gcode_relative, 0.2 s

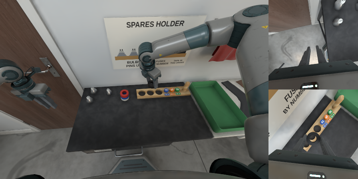R 585 -154 931, 16 -26 -95, -86 -51 0, 59. L 467 445 913, 1 -1 -100, -4 -100 1, 26. Base. Head -4 50. Camera 132 -4 1423, 64 -5 -77, -7 -100 0

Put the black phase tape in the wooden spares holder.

T1 G91 G1 X1.3 Y-34.8 Z2.1 A0.0 B0.0 C0.0 S55.0
